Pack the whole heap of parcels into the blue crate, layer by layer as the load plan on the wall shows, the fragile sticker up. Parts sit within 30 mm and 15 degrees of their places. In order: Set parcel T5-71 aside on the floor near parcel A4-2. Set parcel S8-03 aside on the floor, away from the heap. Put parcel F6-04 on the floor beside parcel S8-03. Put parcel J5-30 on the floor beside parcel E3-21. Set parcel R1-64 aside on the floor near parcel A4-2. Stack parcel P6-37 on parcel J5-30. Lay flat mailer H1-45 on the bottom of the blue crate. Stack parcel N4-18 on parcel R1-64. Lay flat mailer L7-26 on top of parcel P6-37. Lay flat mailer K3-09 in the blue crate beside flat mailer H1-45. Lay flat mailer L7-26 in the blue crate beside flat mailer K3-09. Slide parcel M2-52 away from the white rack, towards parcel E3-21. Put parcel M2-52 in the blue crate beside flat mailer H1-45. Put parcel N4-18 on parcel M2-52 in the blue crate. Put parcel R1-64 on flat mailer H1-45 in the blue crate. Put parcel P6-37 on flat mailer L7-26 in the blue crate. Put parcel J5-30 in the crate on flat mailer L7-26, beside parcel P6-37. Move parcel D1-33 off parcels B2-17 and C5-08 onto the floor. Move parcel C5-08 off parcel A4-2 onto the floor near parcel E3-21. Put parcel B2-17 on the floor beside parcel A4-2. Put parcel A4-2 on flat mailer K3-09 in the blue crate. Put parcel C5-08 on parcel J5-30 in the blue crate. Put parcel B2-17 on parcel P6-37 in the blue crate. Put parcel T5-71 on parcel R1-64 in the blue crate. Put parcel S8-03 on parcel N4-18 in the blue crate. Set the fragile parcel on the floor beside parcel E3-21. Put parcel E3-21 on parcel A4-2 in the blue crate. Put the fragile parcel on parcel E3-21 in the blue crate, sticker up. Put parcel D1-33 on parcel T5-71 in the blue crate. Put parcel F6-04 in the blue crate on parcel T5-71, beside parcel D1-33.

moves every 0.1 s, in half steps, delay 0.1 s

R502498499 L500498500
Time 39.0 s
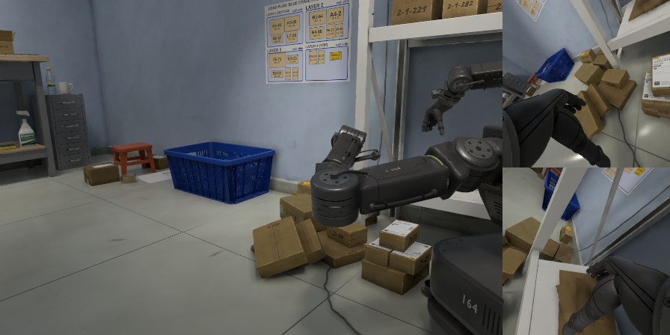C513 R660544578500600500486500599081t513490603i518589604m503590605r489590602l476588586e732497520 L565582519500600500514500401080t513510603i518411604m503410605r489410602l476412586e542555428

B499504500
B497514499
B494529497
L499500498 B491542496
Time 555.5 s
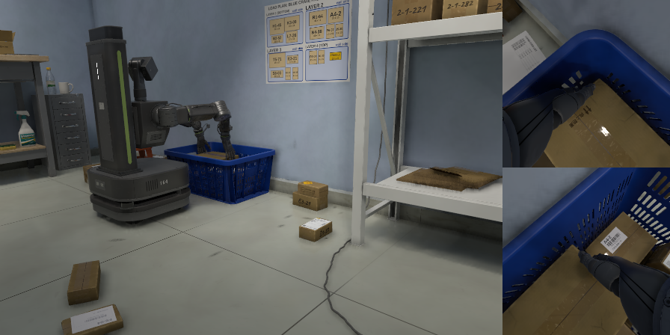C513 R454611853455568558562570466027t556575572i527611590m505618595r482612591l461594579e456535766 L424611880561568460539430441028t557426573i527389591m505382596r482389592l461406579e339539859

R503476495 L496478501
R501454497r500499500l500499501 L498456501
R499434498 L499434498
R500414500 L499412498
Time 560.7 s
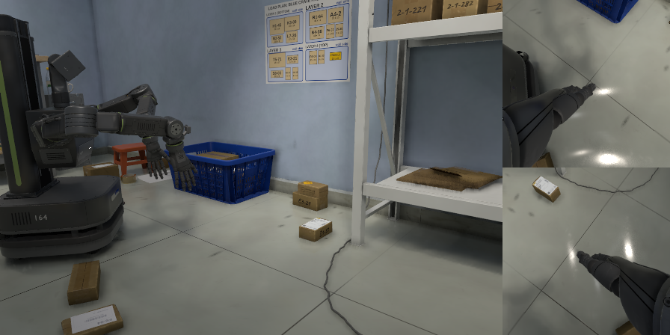C513 R426581592465568565556570456031t558574573i528614588m505621593r482614589l460596578e370523536 L408581614554568450528430435031t558426573i527386588m505378593r482386589l460404577e375511691

B446468443
B450471446
B454473451
B458475456
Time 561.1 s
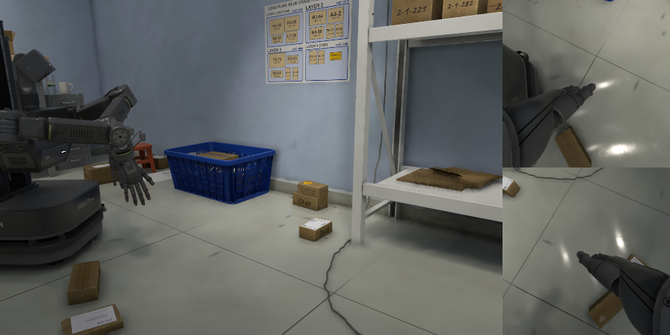C513 R396581555476568570548570448031t558574573i528614588m505621593r482614589l460596578e330523508 L382581581545568442517430431031t558426573i527386588m505378593r482386589l460404577e361511661

B463478461
B468481467
B474484473
B480487479
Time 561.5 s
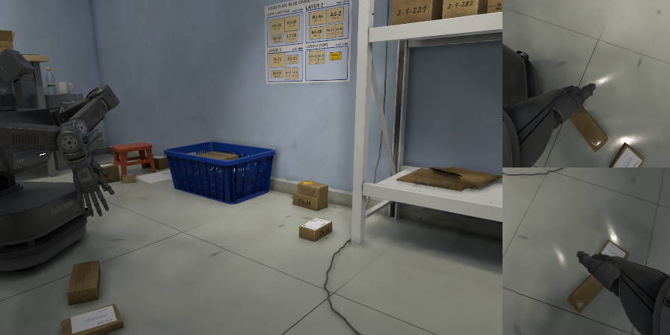C513 R372581534484568572542570443031t558574573i528614588m505621593r482614589l460596578e300523494 L361581561539568438510430429031t558426573i527386588m505378593r482386589l460404577e348511641

B486491484
B492495491
hold
hold
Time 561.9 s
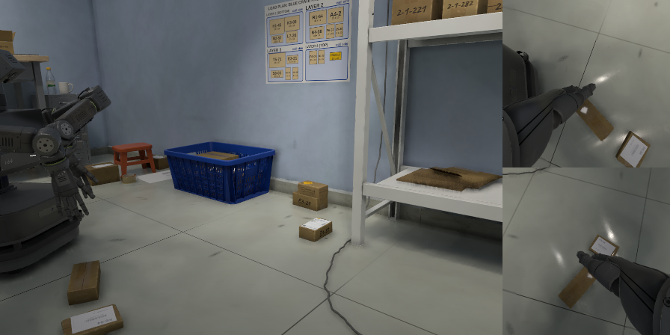C513 R363581527487568572540570441031t558574573i528614588m505621593r482614589l460596578e287524489 L354580554536568436507430429031t558426573i527386588m505378593r482386589l460404577e342511634

hold
hold
R491524499 L491524499e509530497
R484550495 L486550496e518560496
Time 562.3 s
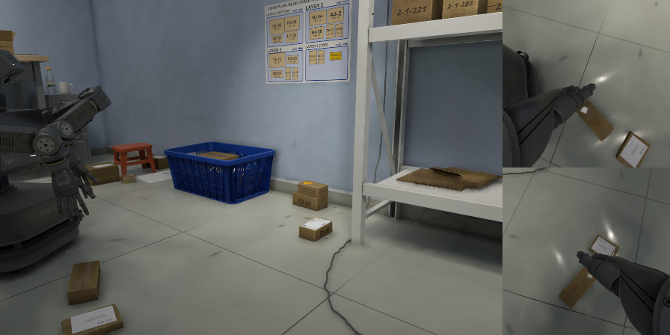C513 R364581527487568572540570441031t558574573i528614588m505621593r482614589l460596578e287523489 L354581554536568436507430429031t558426573i527386588m505378593r482386589l460404577e342511634

R484574495500502500500 L484574497e525590498
R485586494 L489586497e525612500
R493602498 L494602500e521628499
R496620499e512528504 L496620501e513636502
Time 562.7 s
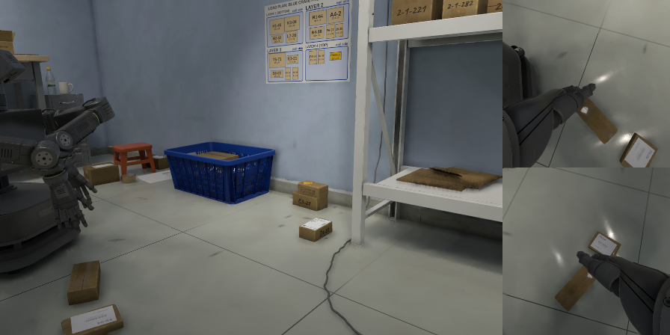C513 R361592527487568572539570441031t558574573i528614588m505621593r482614589l460596578e286527488 L352591554536568436507430429031t558426573i527386588m505378593r482386589l460404577e345521633

R498634501e527554510 L498634501e503648503
R498640501e530560513 L498642501e493646504
R498640501 L496642501e482644504
R498632501 L497632503e475634506
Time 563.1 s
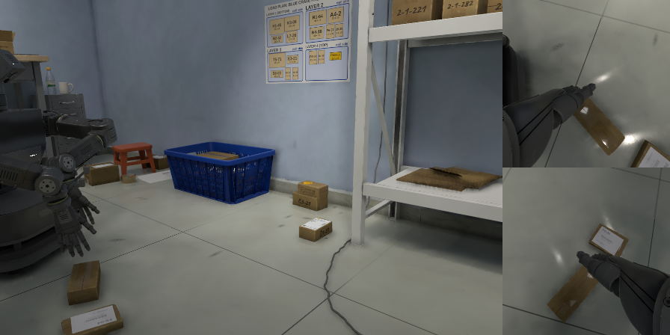C513 R361612527487568573539571441031t558574573i528614588m505621593r482614589l460596578e290534489 L352612554536568436507430429031t558426573i527386588m505378593r482386589l460404577e347543633

R497606499 L497608503e473612507
R498578501 L499580503e475586506
R498546501 L499548503e481556506
hold
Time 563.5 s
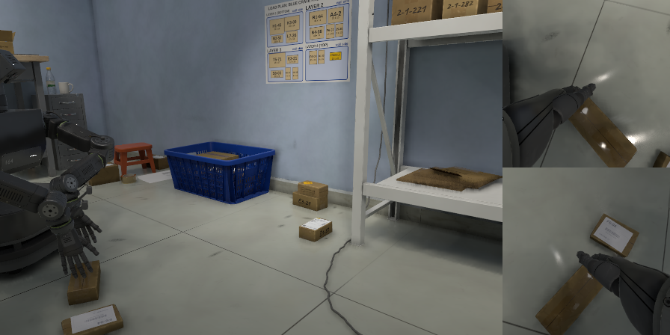C513 R361628527487568573539571441031t558574573i528614588m505621593r482614589l460596578e294542491 L352628554536568436507430429031t558426573i527386588m505378593r482386589l460404577e343561634

hold
L500500500
hold
hold
hold
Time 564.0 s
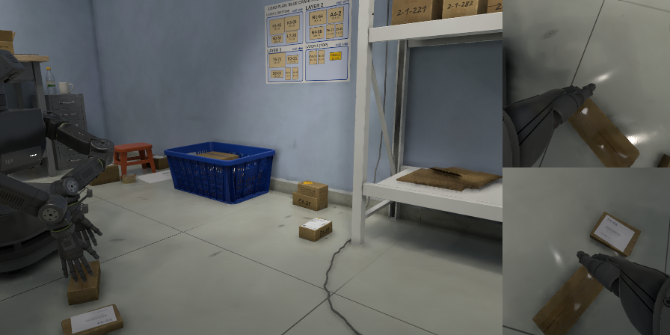C513 R361630527488568572539570441031t558574573i528614588m505621593r482614589l460596578e295544492 L351630554536568436507430429031t558426573i527386588m505378593r482386589l460404577e342565635

R500526500 L499526498e486532503
R499552498 L499554498e477550499
R499566498 L499568498e472556497
R500564500 L500566500e472552497
R502562499 L501562502e470550498
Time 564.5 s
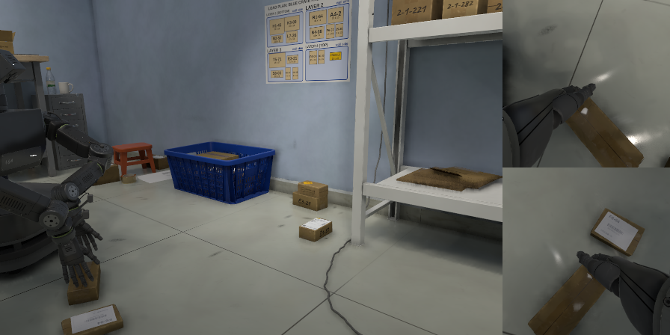C513 R361636526487568573539571441031t558574573i528614588m505621593r482614589l460596578e296547493 L352636553536568436507430429031t558426573i527386588m505378593r482386589l460404577e339570634

R500562500 L499562503e470546498
R500552500 L499554503
R499538503i499499501m500497502r500496503l501499500 L498540501i500503502m500502502r500504504l501501501
R497522505i499497502m500496503l501498502 L501522496500502500500i500504504m500505504l501503502
